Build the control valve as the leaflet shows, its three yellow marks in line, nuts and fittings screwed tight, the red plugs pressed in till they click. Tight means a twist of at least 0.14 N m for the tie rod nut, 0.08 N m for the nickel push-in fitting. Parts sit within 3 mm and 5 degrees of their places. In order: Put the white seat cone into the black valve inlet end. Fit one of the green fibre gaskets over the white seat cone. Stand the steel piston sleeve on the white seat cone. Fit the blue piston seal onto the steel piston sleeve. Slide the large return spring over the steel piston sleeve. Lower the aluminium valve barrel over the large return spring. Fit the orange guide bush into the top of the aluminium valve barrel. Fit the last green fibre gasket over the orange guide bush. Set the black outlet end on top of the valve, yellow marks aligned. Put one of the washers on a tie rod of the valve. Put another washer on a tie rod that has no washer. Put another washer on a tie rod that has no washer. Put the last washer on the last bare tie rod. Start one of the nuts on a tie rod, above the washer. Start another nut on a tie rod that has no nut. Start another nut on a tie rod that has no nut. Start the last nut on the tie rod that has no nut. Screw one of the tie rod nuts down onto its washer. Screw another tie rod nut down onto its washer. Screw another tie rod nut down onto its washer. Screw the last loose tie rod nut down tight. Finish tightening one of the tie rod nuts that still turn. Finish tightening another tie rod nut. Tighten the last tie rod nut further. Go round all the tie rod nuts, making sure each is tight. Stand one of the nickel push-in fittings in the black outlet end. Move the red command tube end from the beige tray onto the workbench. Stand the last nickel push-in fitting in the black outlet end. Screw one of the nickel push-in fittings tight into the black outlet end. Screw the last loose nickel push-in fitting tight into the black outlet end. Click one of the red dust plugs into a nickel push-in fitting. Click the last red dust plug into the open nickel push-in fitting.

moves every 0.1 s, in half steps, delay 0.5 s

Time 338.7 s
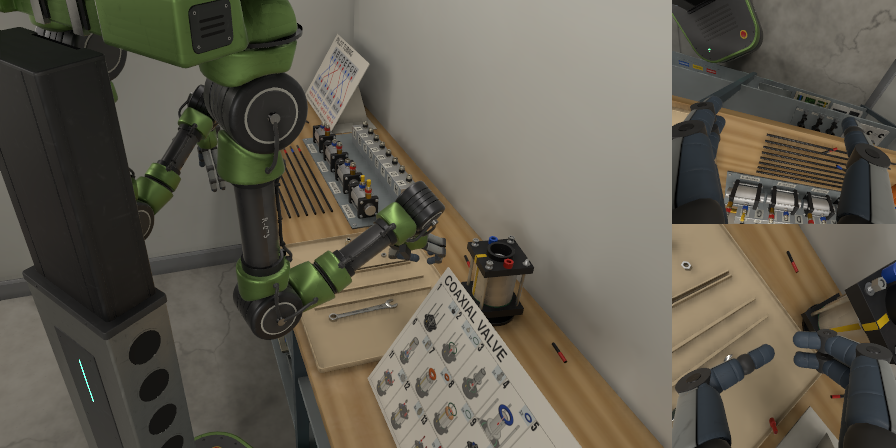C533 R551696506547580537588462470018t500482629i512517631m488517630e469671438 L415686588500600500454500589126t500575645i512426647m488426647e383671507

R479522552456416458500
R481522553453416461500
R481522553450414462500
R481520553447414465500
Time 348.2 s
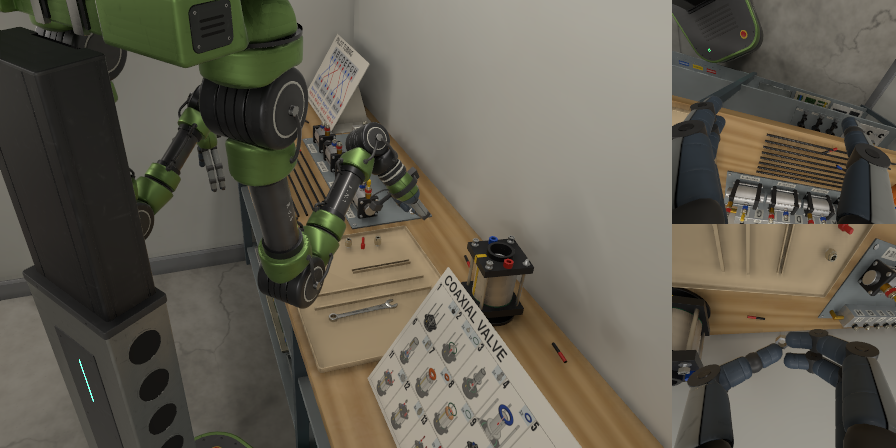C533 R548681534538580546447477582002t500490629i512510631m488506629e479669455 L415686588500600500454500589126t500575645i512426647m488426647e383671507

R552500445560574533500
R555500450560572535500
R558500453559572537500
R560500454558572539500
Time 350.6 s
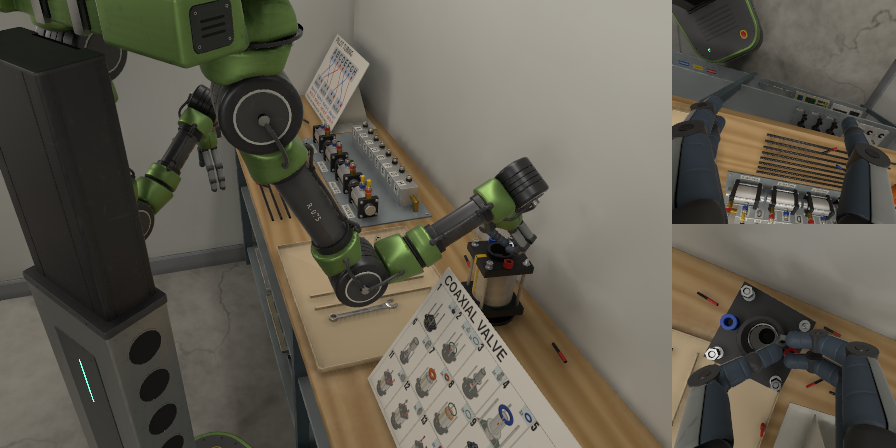C533 R595681497539590518566486426002t500490629i512510631m488506629e510661451 L415686588500600500454500589126t500575645i512426647m488426647e383671507

R515518495492522521500
R506516496495512513500
hold
R498504499
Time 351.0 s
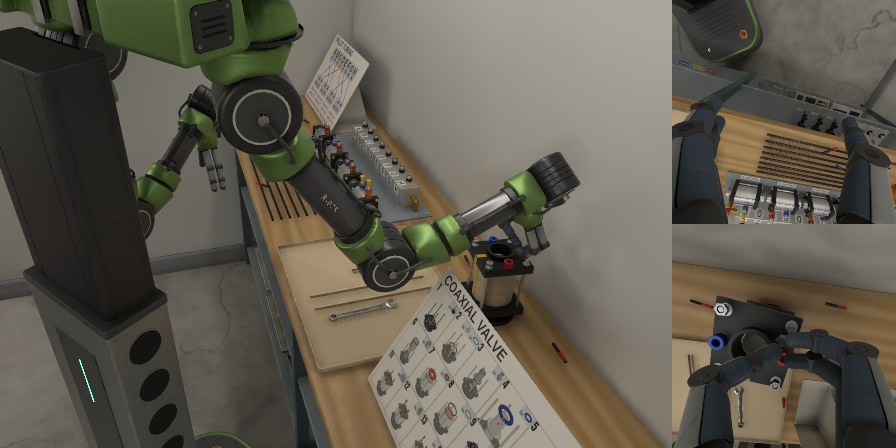C533 R601681494517598507548498412002t500490629i512510631m488506629e522654453 L415686588500600500454500589126t500575645i512426647m488426647e383671507

hold
hold
hold
hold
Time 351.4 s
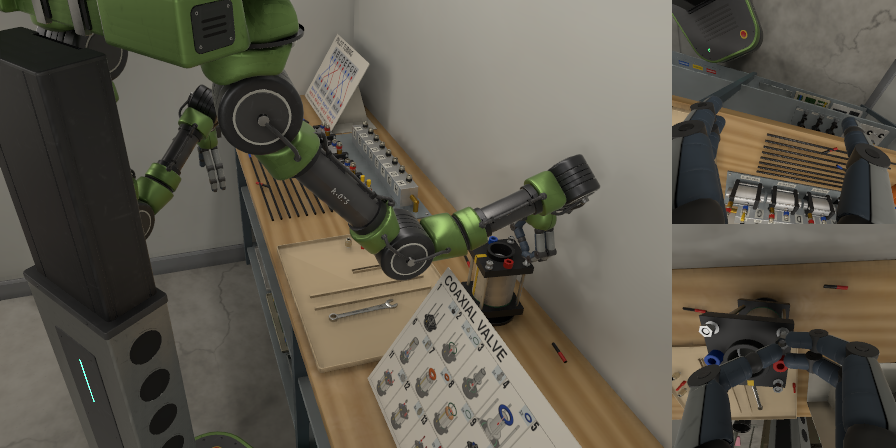C533 R604684493500600500532500405002t500490629i512510631m488506629e529649455 L415686588500600500454500589126t500575645i512426647m488426647e383671507

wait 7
R496498500
hold
hold
hold
R496498500499500502500
R494500500
hold
R496500499499500502500
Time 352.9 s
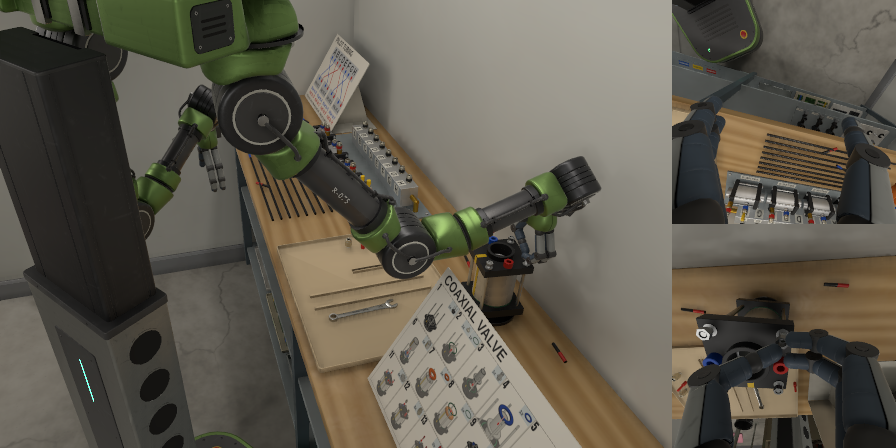C533 R604685493499600499532500405002t500490629i512510631m488506629e529649455 L415686588500600500454500589126t500575645i512426647m488426647e383671507

R496498499
hold
hold
hold
hold
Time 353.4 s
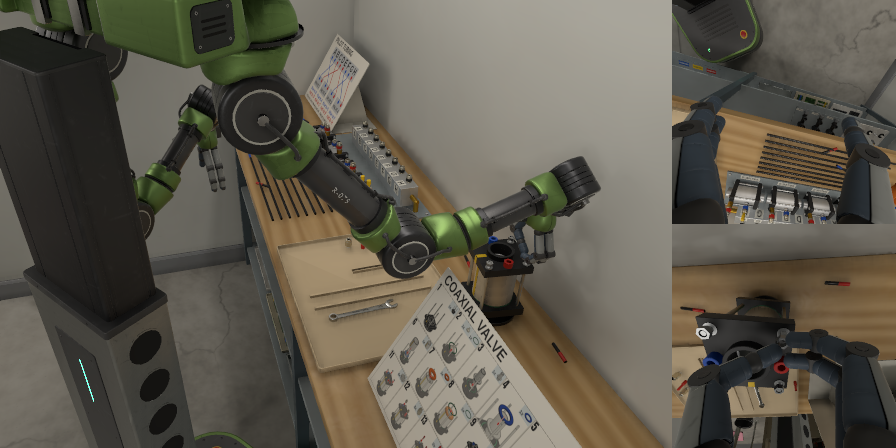C533 R604685493498600499532500405002t500490629i512510631m488506629e529649455 L415686588500600500454500589126t500575645i512426647m488426647e383671507

hold
R498498499499500502500
R498500499
R498502499
R498504499499500502500
R498506499
R498508499
R496508499
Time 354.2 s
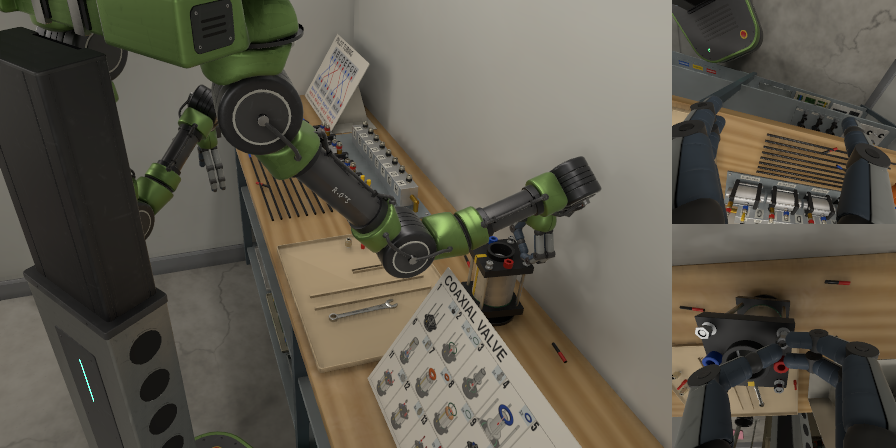C533 R604685493497600499532500405002t500490629i512510631m488506629e529648455 L415686588500600500454500589126t500575645i512426647m488426647e383671507

R496506499
hold
hold
hold
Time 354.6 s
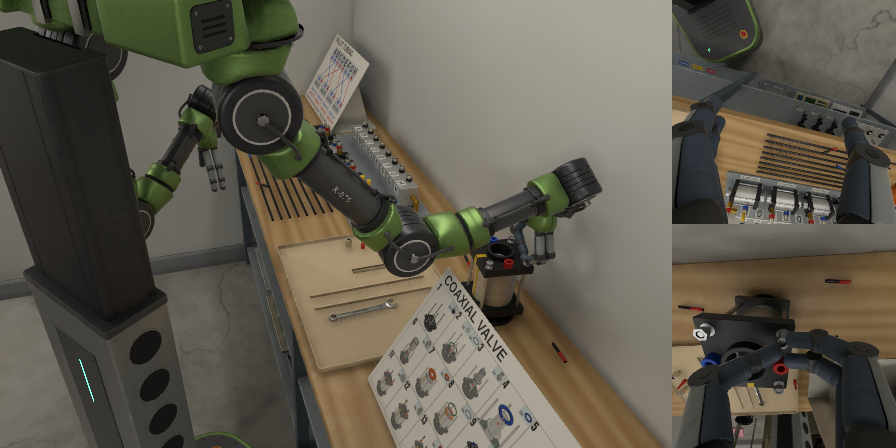C533 R604686493496600498532500405002t500490629i512510631m488506629e530648455 L415686588500600500454500589126t500575645i512426647m488426647e383671507

hold
R496500500500524500500
R495500502500550500500
R495500502500584500500
R494500504500606500500
R496500505500618500500
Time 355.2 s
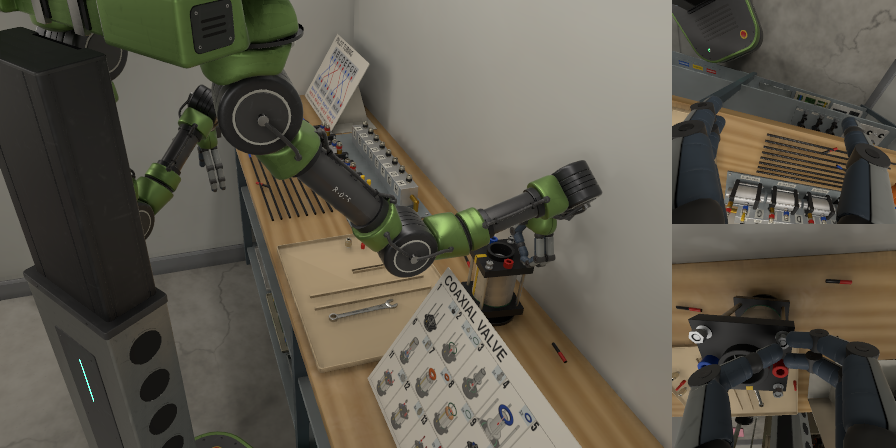C533 R604687493496600498532500405001t500490629i512511632m488506629e530648455 L415686588500600500454500589126t500575645i512426647m488426647e383671507

R496500505501614498500
R496500505501584498500
hold
hold
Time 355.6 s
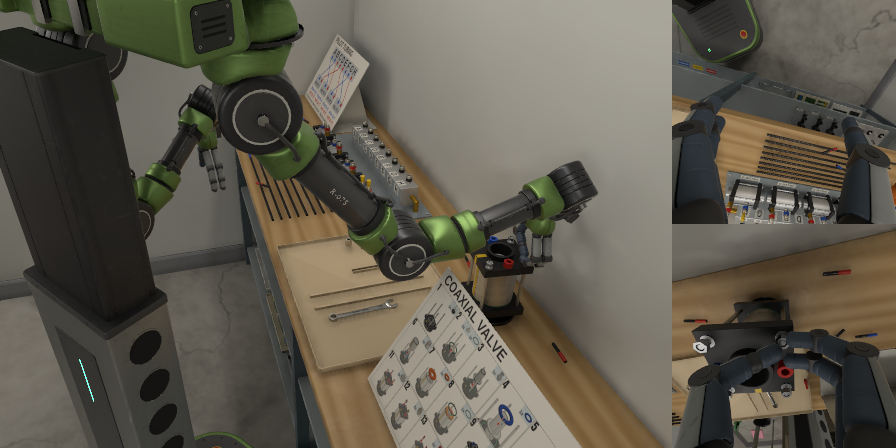C533 R604687493495600499512499401001t500490629i512511632m488506629e527650454 L415686588500600500454500589126t500575645i512426647m488426647e383671507

hold
R496498500
hold
Rt500503499i500495498
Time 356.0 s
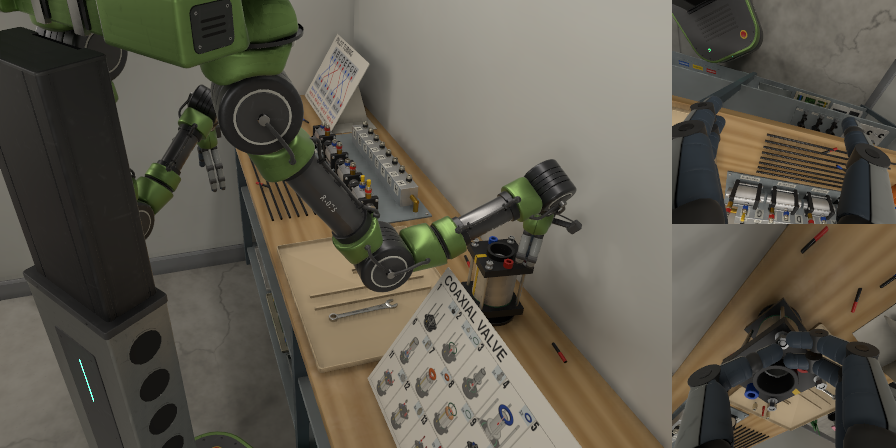C533 R604687494495600501456499410001t500490629i512511632m488506629e519656454 L415686588500600500454500589126t500575645i512426647m488426647e383671507

Rt500501499i500498499
R496496500t500499500i500501500m500501500
R496494500t500498500i500502500m500503500
R497488497t500496500i500504500m500504500
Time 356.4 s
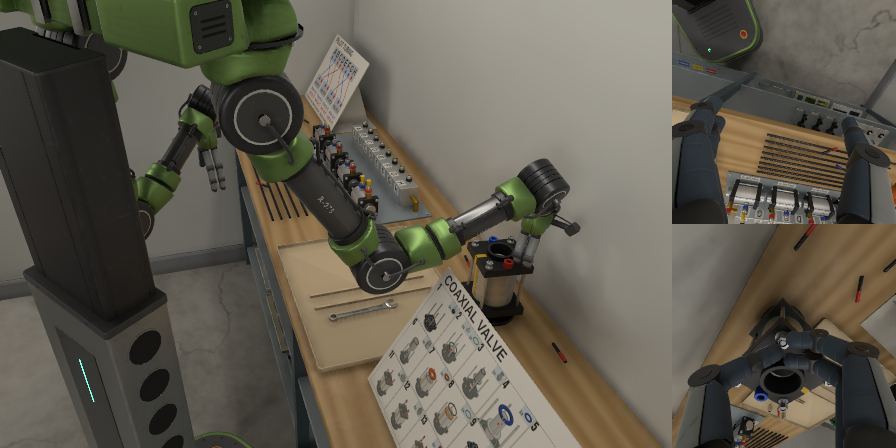C533 R604687494496600502448499415001t500490629i512511632m488506629e518657454 L415686588500600500454500589126t500575645i512426647m488426647e383671507

R503482486t500493500i500507499m500509500
R509476471i500505499m500508501
R522476440499500497500
R533484412498498495500m500503501
R542502387498498495500
R542520381498498495500
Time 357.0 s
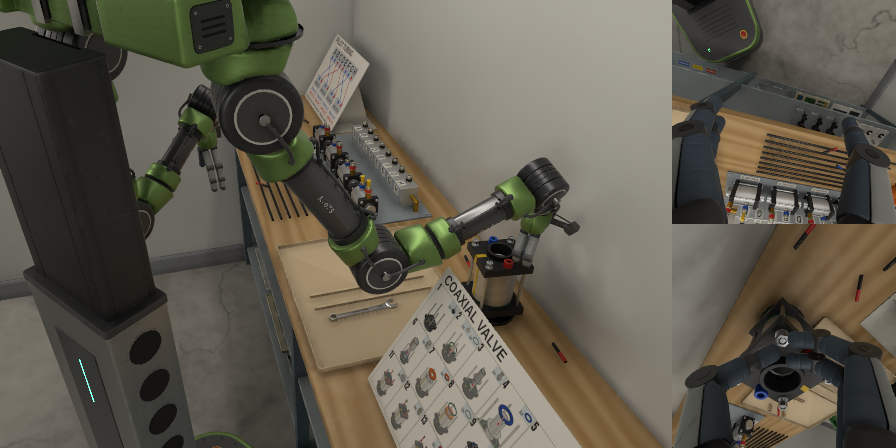C533 R604686494496600502448499415007t500487629i512513632m488509629e518657454 L415686588500600500454500589126t500575645i512426647m488426647e383671507

R536530398498498495500
R526530424
R514520456
R506510479
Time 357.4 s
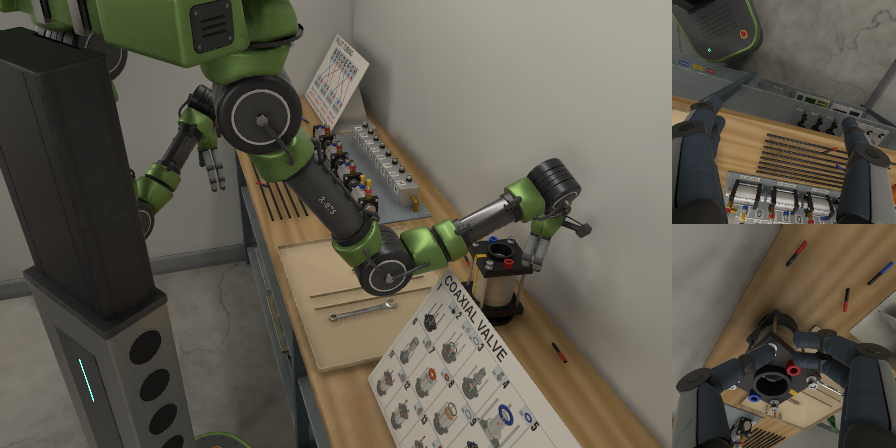C533 R606683487497600501448500414017t500483629i512517631m488516630e520656452 L415686588500600500454500589126t500575645i512426647m488426647e383671507

hold
hold
hold
hold
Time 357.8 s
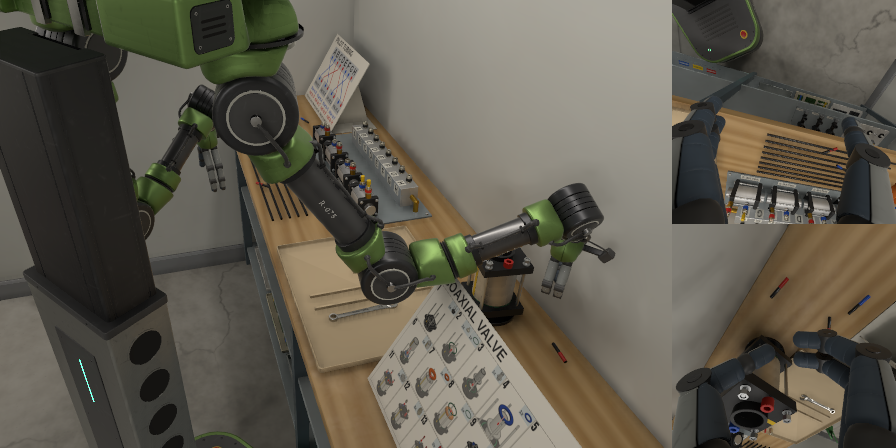C533 R613688470499600500449500414017t500482629i512517631m488516630e522655446 L415686588500600500454500589126t500575645i512426647m488426647e383671507

R496490499e500490500 L498490499e501490503
R496474499e500476500 L498476499e501476503
R496454499e502458501 L498456499e501460503
R496438499e502446501 L496440499e502448505
R498430499e504440501 L496432499e504442506
R497430501e504438501 L496432499e504440506
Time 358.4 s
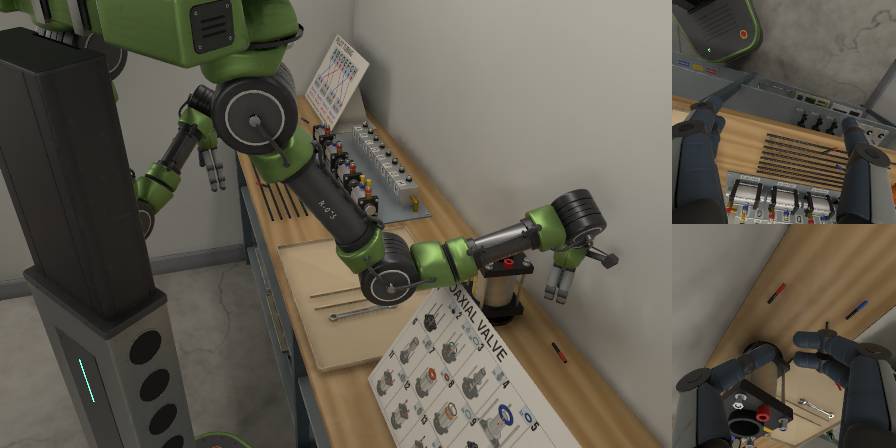C533 R614689468500600500449500414017t500482629i512517631m488516630e522655444 L415686588500600500454500589126t500575645i512426647m488426647e383671507

R497434501e502438501 L496436500e502440505
R497438501e502440501 L497440501e501440503
R498438499e502440501 L497440501e501440503
R496442499e500440500 L498444499e500440500
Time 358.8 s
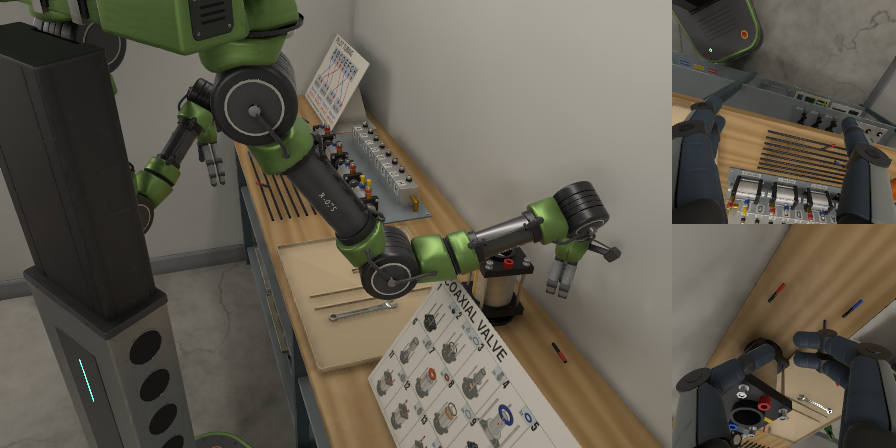C533 R614683468500600500449500414017t500482629i512517631m488516630e522651444 L415680588500600500454500589126t500575645i512426647m488426647e383666507

R496450499e497442501 L496454499e498440495
R496468499 L496470499e498458495
hold
hold
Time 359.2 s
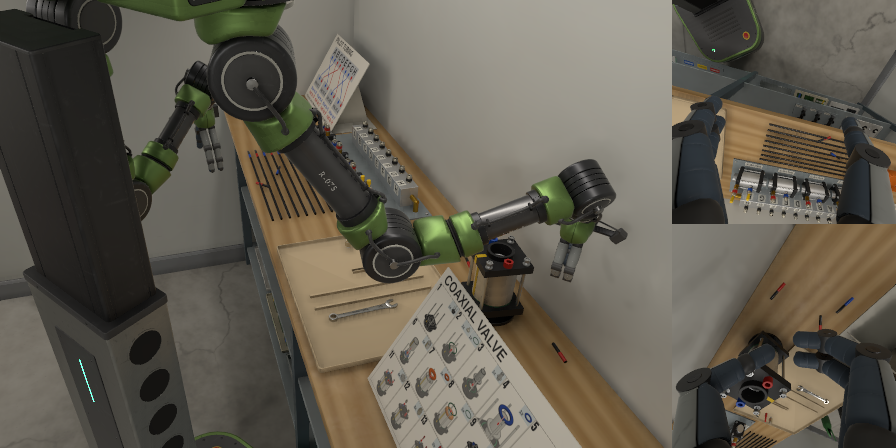C533 R614673468500600500449500414017t500482629i512517631m488516630e522641445 L415670588500600500454500589126t500575645i512426647m488426647e384657508

hold
hold
B502503500
B508511499
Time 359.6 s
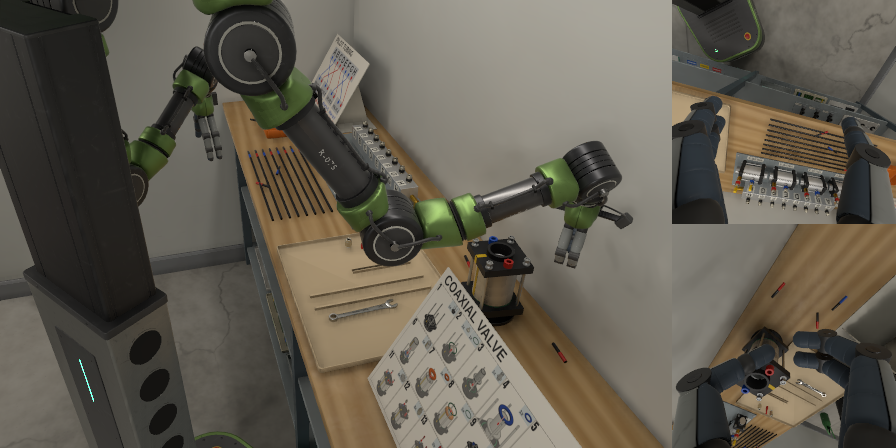C533 R614666468500600500449500414017t500482629i512517631m488516630e522633444 L415663588500600500454500589126t500575645i512426647m488426647e383648507

B518524497
B527536495
B532543494
B532543494
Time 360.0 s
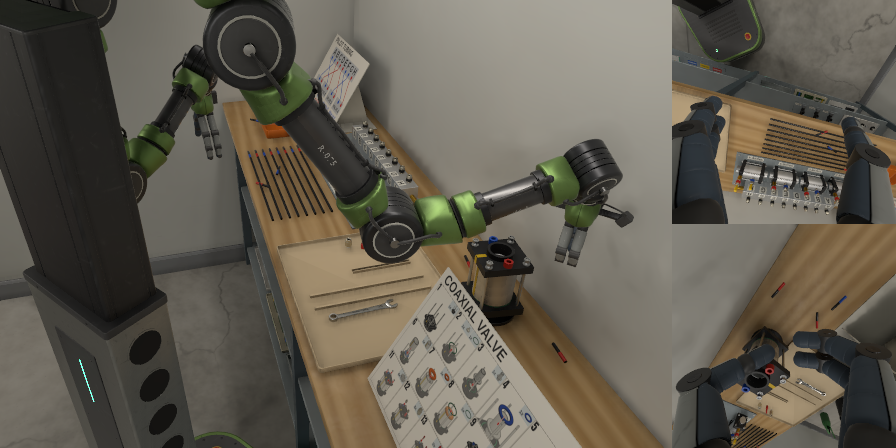C533 R614665468500600500449500414017t500482629i512517631m488516630e522632444 L415662588500600500454500589126t500575645i512426647m488426647e383647507

B529539495
B522529496
B512516498
hold
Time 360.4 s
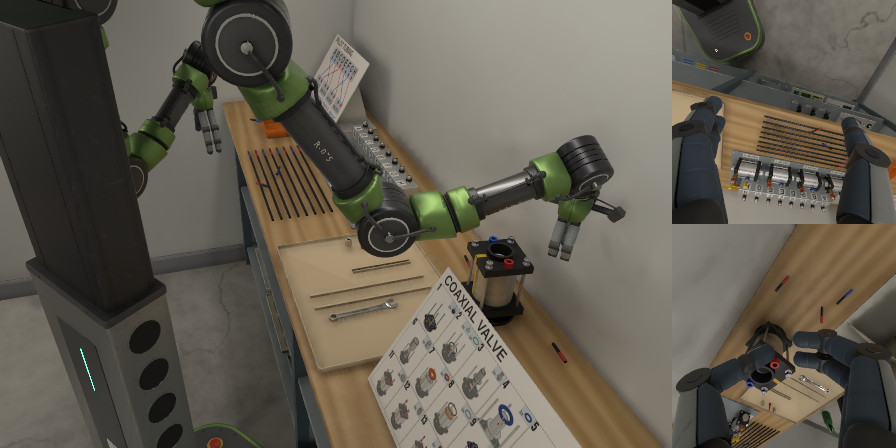C533 R611665475500600501449500414017t500482629i512517631m488516630e519632454 L413661597500600501455499589126t500575645i512426647m488426647e381647518

hold
hold
hold
hold
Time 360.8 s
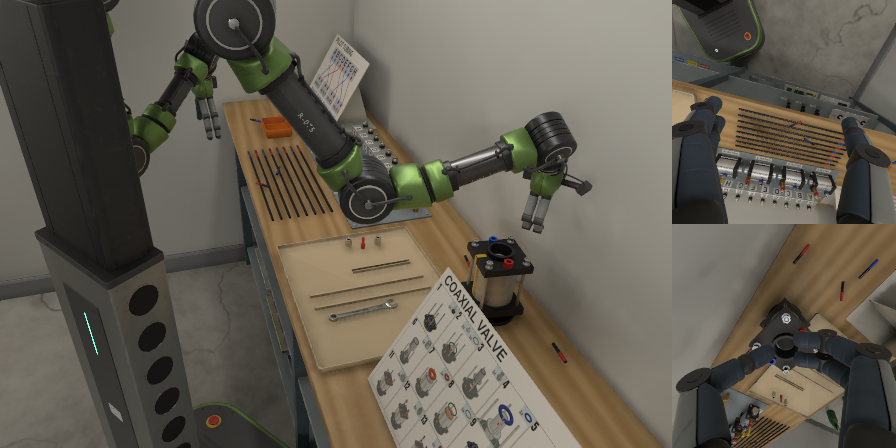C533 R605665496500600499447499415017t500482629i512517631m488516630e513632472 L409663620500600499456501590126t500575645i512426647m488426647e376647538

hold
hold
hold
hold
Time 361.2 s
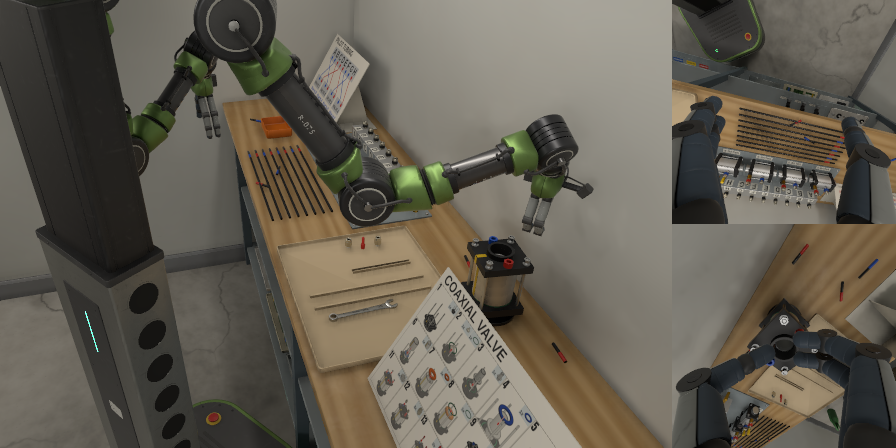C533 R606665493500600500447500415017t500482629i512517631m488516630e513632473 L410661617500600501456499590126t500575645i512426647m488426647e376647539

hold
hold
hold
hold
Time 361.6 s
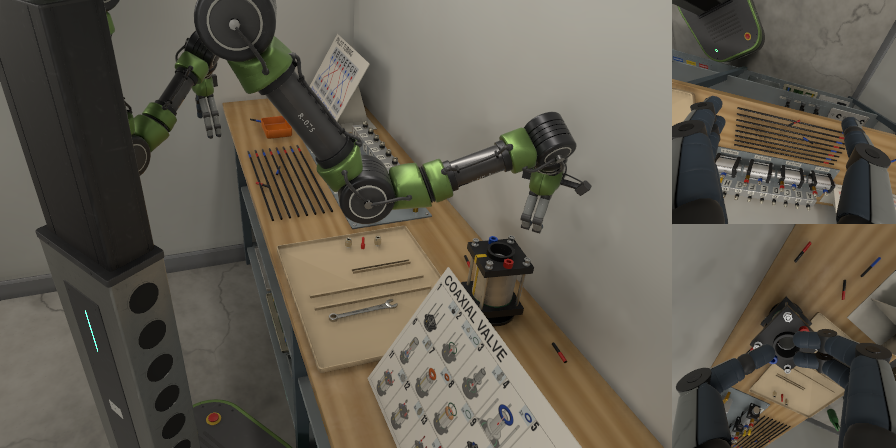C533 R606665496500600500447500415017t500482629i512517631m488516630e513632473 L409662620500600500456500590126t500575645i512426647m488426647e376647539

Rt500498502i500498501m500498501
Rt500509506i500492503m500492503
Ri500492503
Rt500509505i500492502m500492502
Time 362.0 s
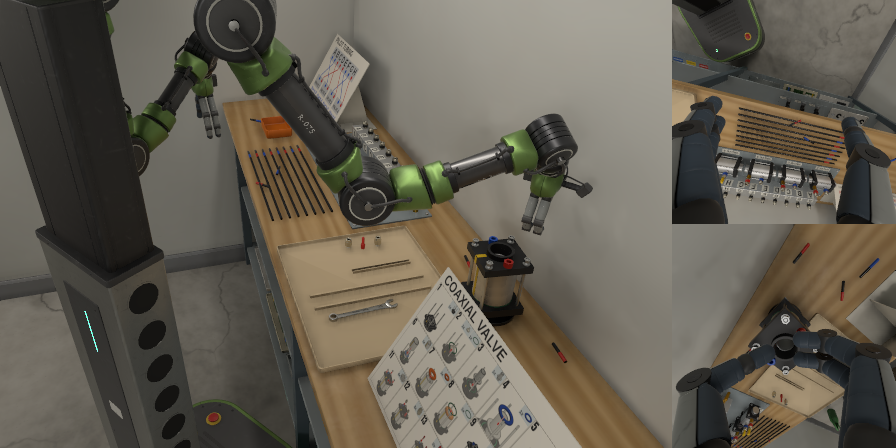C533 R606665494500600500447500415017t500482629i512517631m488516630e513632473 L409662619500600500456500590126t500575645i512426647m488426647e376647539

Rt500509504i500491502m500491502
Rt500508504i500491502m500491502
Rt500505504i500491501m500491501
Rt500499506i500493502m500494502
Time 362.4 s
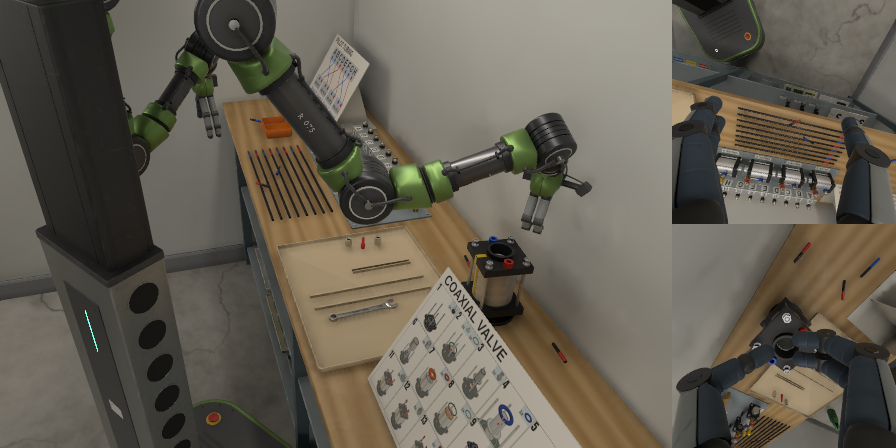C533 R606665495500600500447500415015t500483631i512515632m488515632e513632473 L409662619500600500456500590126t500575645i512426647m488426647e376647539

Rt500496506i500497503m500497503
Ri500499503m500499503
Ri500502504m500502504
Ri500503504m500503504
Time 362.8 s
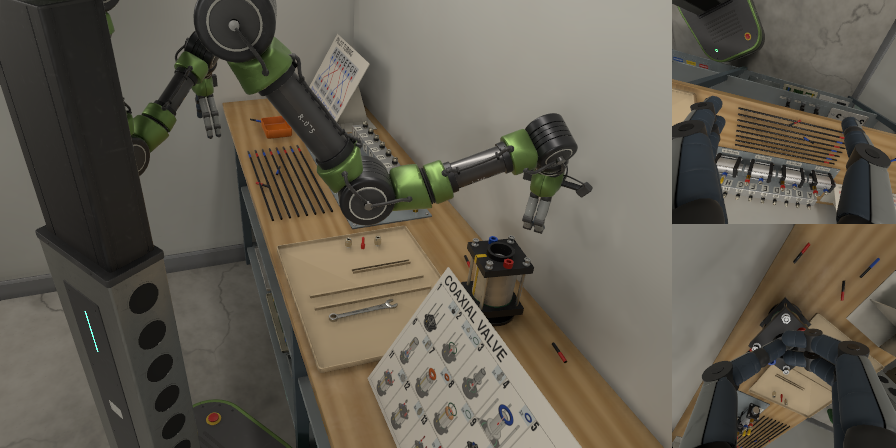C533 R606665494500600500447500415000t500494638i512505636m488505635e513632473 L409662619500600500456500590126t500575645i512426647m488426647e376647539

Ri500504505m500504505
Ri500504504m500504504
Ri500503503m500503503
R499500497
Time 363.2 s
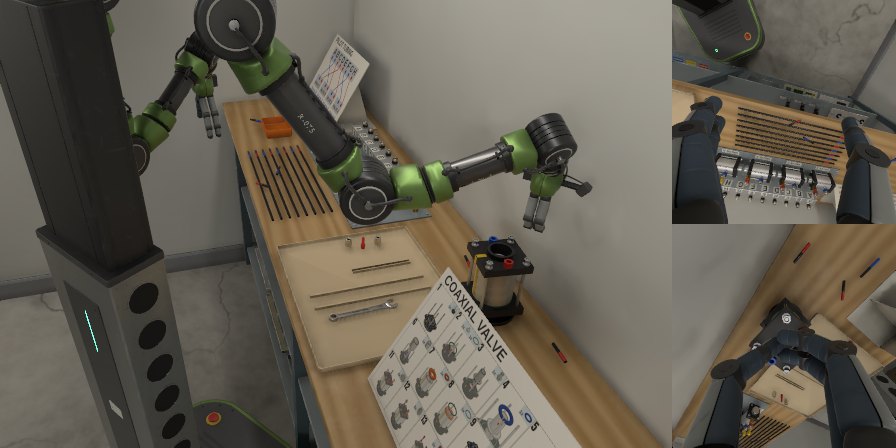C533 R606665495500600500447500415000t500491645i512502640m488502640e513632473 L409662619500600500456500590126t500575645i512426647m488426647e376647539

R504512493m500501501
R512528483500502500500
R525556470500506500500
R536576462500508500500
R536578462501508498500
R531566466501506498500
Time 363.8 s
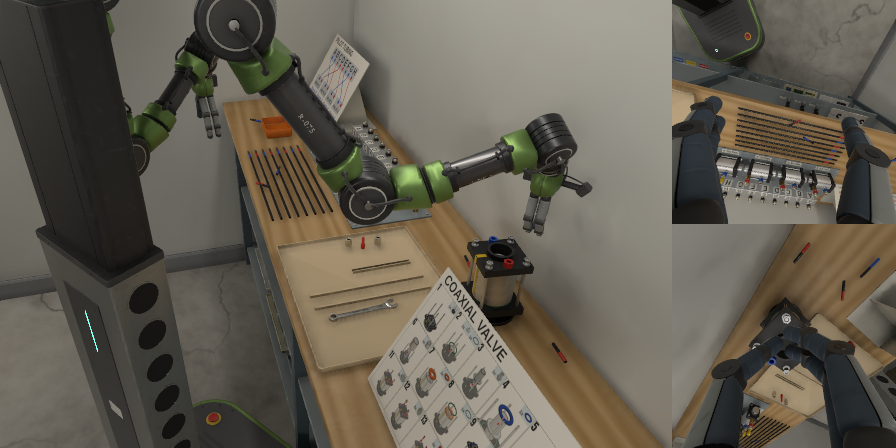C533 R606665494500600500447500415000t500491646i512508647m488508646e513632473 L409662619500600500456500590126t500575645i512426647m488426647e376647539

R518542479
hold
hold
hold
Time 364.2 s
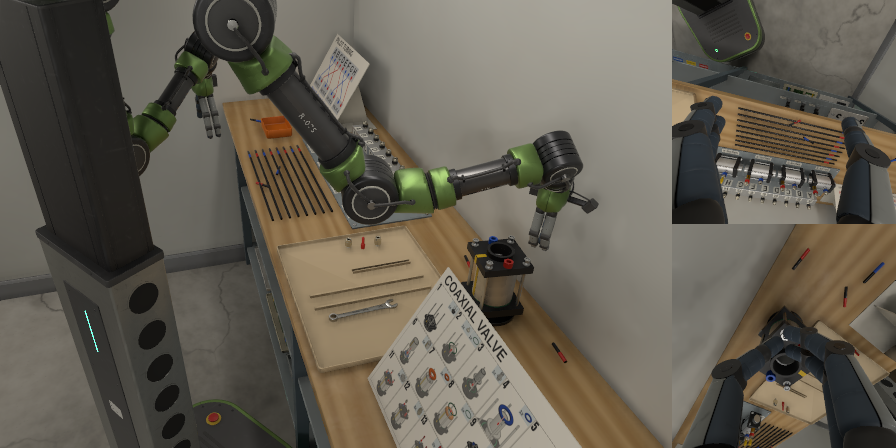C533 R610674490499600500445500416000t500491646i512508647m488508647e515631472 L409662619500600500456500590126t500575645i512426647m488426647e376647539

hold
hold
hold
hold
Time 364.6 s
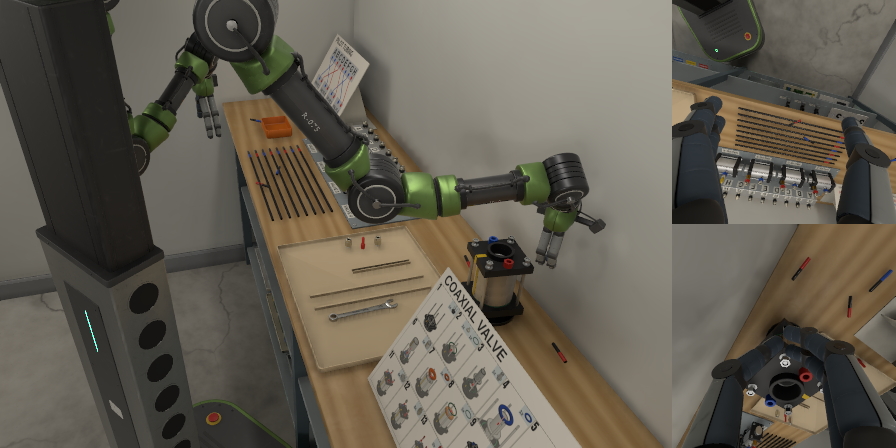C533 R614681487500600500443500418000t500491646i512508647m488508647e517629470 L410662619500600500456500590126t500575645i512426647m488426647e376647539

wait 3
R482496517500454500500
R466494533500408500500
R450494546500368500500
R446494547500358500500
R459496534502390501500
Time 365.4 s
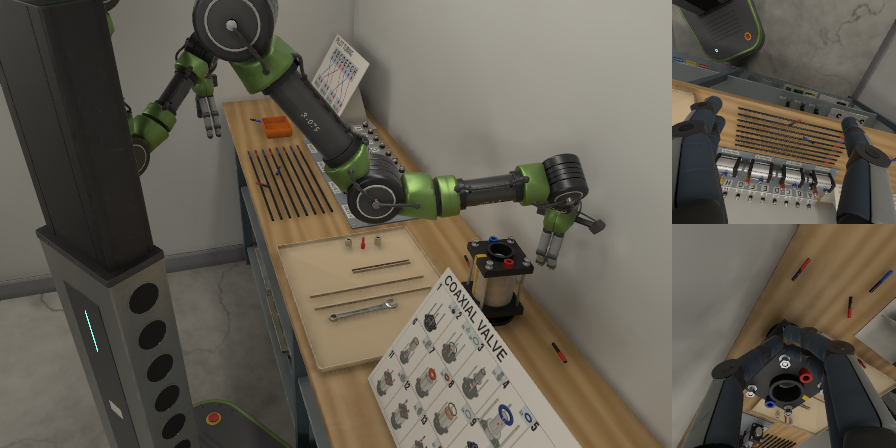C533 R614681487500600500443500418000t500491646i512508647m488508647e517629470 L409662619500600500456500590126t500575645i512426647m488426647e376647539

R473498518
R487500506
R493504502
R496510501
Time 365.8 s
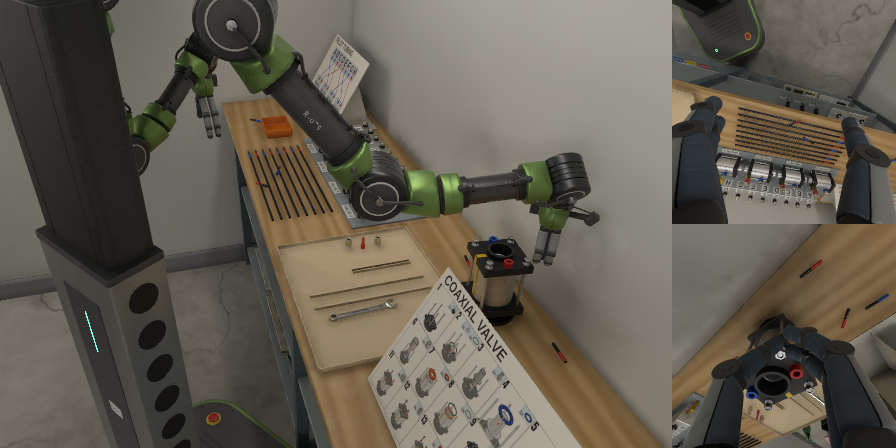C533 R610681490500600499475499403000t500491646i512508647m488508647e519628471 L409662619500600500456500590126t500575645i512426647m488426647e376647539

R496516499500506500500
R497516501500548500500
R499512504498598499500
R502510507500638500500m500501501
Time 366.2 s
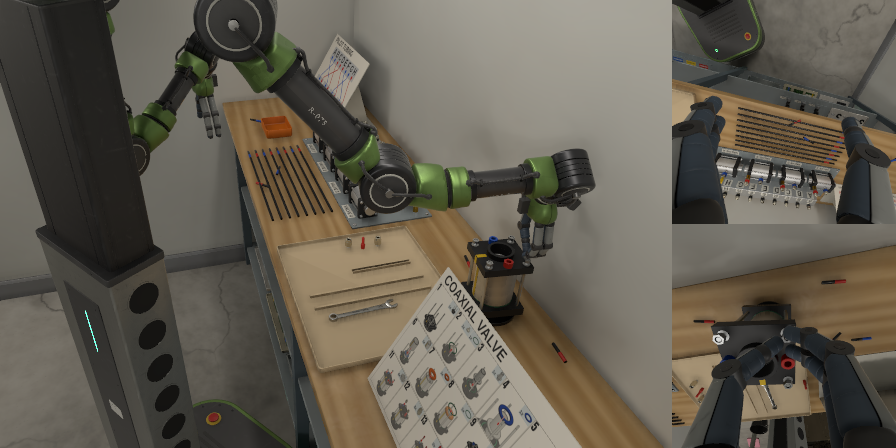C533 R605681495501600500521500402000t500491646i512508647m488508647e522625472 L410662619500600500456500590126t500575645i512426647m488426647e376647539

R506506508500658500500m500503502
R504504506503664499500m500504503
R504500501503650497500m500505504
R498496499503570497500
